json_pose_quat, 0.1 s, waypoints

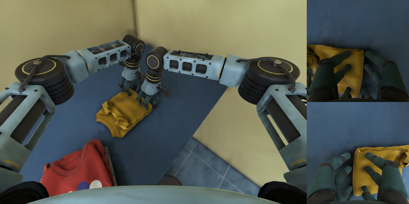R 460 24 28, -19 17 -97, -72 65 26, 32, tips 18 -24 131, 19 24 131, -19 24 131, -19 -24 131. L 542 114 22, -19 17 -97, 72 -65 -26, 31, tips 18 24 131, 19 -24 131, -19 -24 131, -19 24 131. Base. Head 0 56. Camera 126 0 535, 56 0 -83, 0 -100 0
{"right": {"position": [0.460, 0.024, 0.028], "rotation": [0.052, 0.403, -0.906, -0.119], "gripper": 0.032, "thumb": [0.018, -0.024, 0.131], "index": [0.019, 0.024, 0.131], "middle": [-0.019, 0.024, 0.131], "ring": [-0.019, -0.024, 0.131]}, "left": {"position": [0.542, 0.114, 0.022], "rotation": [0.118, -0.906, -0.404, 0.054], "gripper": 0.031, "thumb": [0.018, 0.024, 0.131], "index": [0.019, -0.024, 0.131], "middle": [-0.019, -0.024, 0.131], "ring": [-0.019, 0.024, 0.131]}, "base": [0.000, 0.000, 0.000], "head": [0.000, 0.978]}

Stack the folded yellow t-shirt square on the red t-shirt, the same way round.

{"right": {"position": [0.456, 0.027, 0.025], "rotation": [0.051, 0.403, -0.906, -0.114], "gripper": 0.033, "index": [0.019, 0.023, 0.131]}, "left": {"position": [0.543, 0.113, 0.021]}, "head": [-0.004, 0.977]}
